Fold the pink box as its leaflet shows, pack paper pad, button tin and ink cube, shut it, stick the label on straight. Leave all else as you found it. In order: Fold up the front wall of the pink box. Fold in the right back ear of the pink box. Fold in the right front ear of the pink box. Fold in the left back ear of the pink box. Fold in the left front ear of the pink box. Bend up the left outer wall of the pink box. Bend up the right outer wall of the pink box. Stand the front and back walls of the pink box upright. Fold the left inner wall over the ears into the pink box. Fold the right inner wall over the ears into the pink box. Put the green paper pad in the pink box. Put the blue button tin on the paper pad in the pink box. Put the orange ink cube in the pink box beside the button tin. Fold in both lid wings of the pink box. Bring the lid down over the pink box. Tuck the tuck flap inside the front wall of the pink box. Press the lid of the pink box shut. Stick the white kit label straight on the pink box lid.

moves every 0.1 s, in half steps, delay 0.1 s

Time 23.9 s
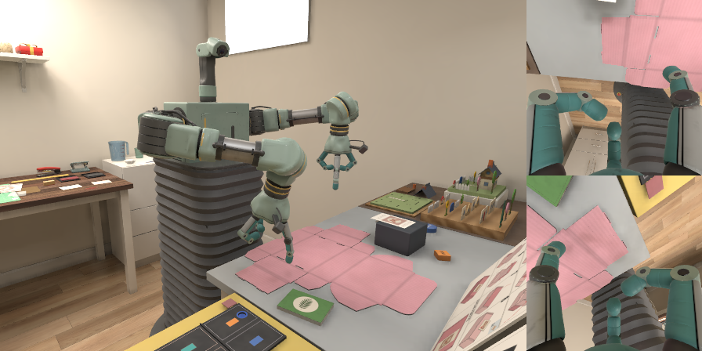C513 R499585431474595520410469530064t500418647i516509609m483509608e444517424 L563562511501599513483513402064t500582646i517491608m484491608e580507572

R509542486 L543598479510440495500
R508540488 L543600475510442495500
R505538491 L543602473510446495500
R502530494 L541608472506460494500e487576453
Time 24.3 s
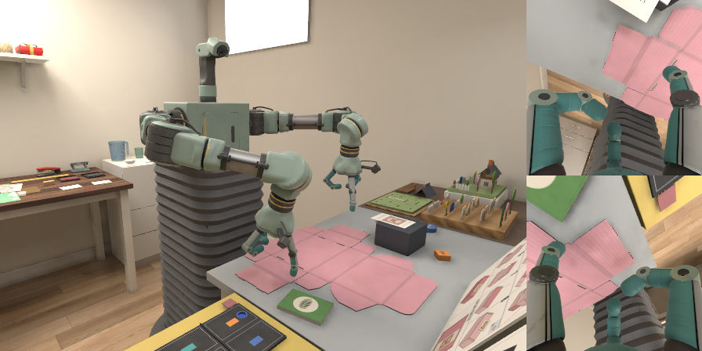C513 R501592428474595519410469530064t500418647i516509609m483509608e447521425 L571578508498598519516519403064t500582646i517491608m484491608e580517567

R499524497 L536608475504476495500
R497520501 L523594483
R497516503 L511570491
L503542499
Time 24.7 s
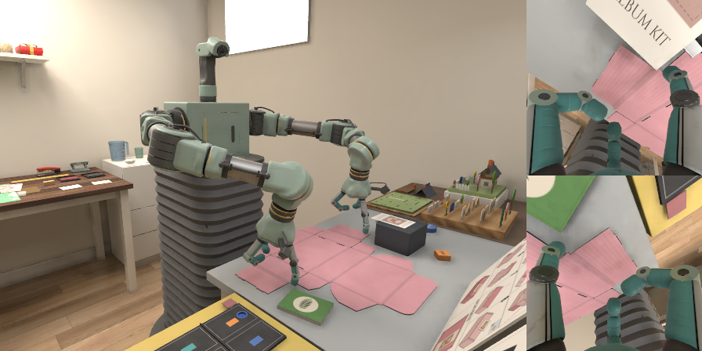C513 R502597427474595519410470530064t500418647i516509609m483509608e448524426 L577594503497598522533522408064t500582646i517491608m484491608e578528561

hold
hold
R497500501
hold
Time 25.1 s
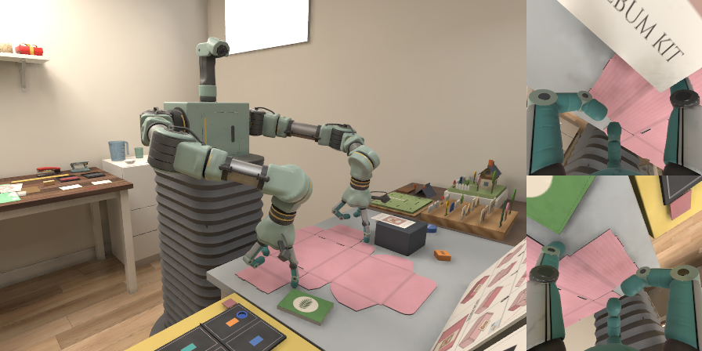C513 R502598427475595519410470530064t500418647i516509609m483509608e448525426 L577600503497598522533521408064t500582646i517491608m484491608e577531560

L499496502500498500500
R497500503 L497496503
R490498511 L490496509
R481498519 L481496517
R474498525 L475496523
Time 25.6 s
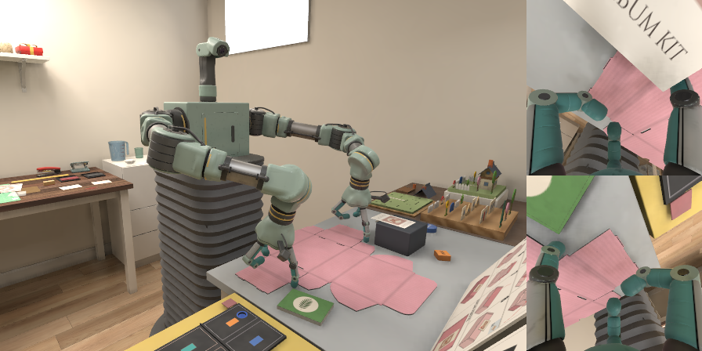C513 R501598428475595519409470530064t500417646i516509609m483509608e448525426 L577600503497598521534521408064t500582646i517491608m484491608e578531561

R472498524 L474496525
R474498525 L474496525
R478498522 L478498522
R481498519 L481498519
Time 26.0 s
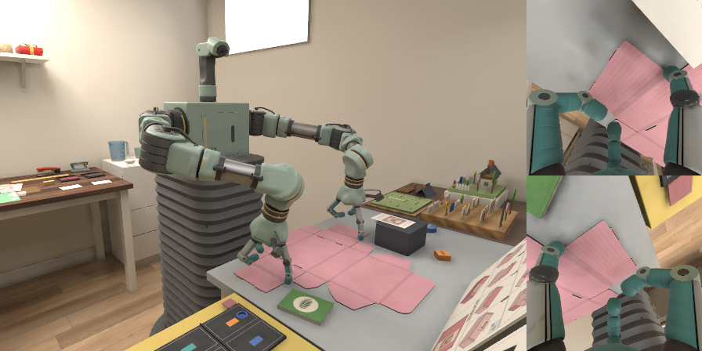C513 R497598431475595519409470530064t500417646i516509609m483509608e444525424 L573600507497598521534521408064t500582646i517491608m484491608e578532564

R484498516 L484498516
L488498511t500499500
hold
Lt500500499
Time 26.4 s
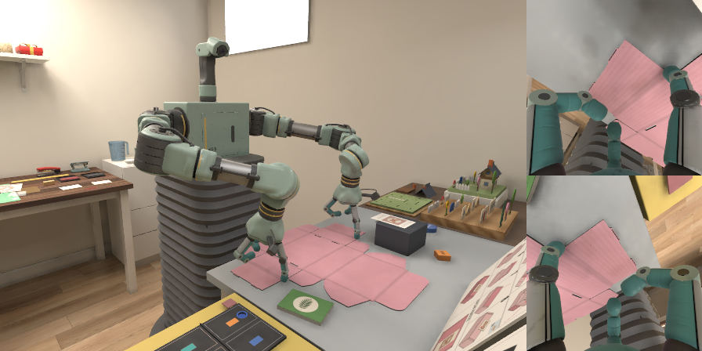C513 R495598433475595519410470530064t500417646i516509609m483509608e441525423 L571600509497598521534521408063t500581646i517491608m484491608e579532566

R497498503 Lt500501499
hold
Lt500499501
R497494501 L499494502t500499501
R501472498 L501474498500502500500
R503450503499502497500 L502454494500506500500t500497501
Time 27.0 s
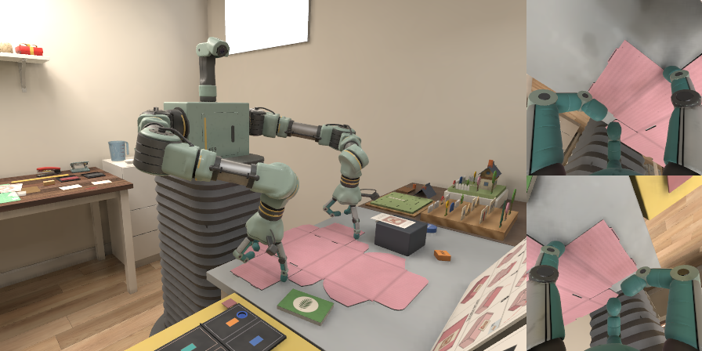C513 R495598434475595519410470530064t500417646i516509609m483509608e441525423 L571600509497598521534521408063t500582646i517491608m484491608e579532566

R500446538496506494500 L503446484501518503500t500500501
R491460581491510489500 L505450474501532504500t500501500
R485478617486514485500 L506462464502548507500
R481490635485516482500 L509472456502558507500
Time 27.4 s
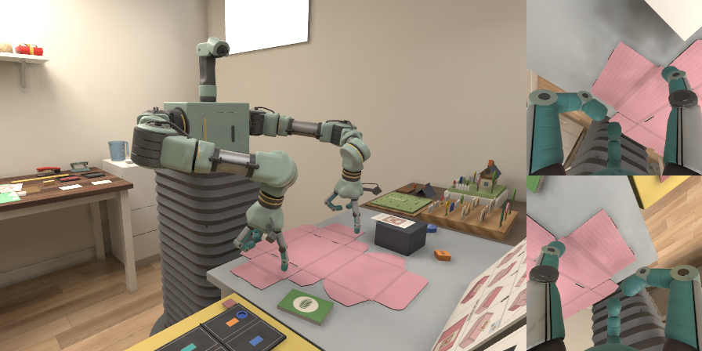C513 R495591440479596517410474534064t500418646i516509609m483509608e438522422 L572593507498598522524522405063t500581647i517491608m484491608e579526563

R479496641485516482500 L509478450504564508500
R480498643486516480500 L508484446504566508500
R480500643486516480500e531542515 L508488441504568508500
R482500644486518480500 L507488437502568507500
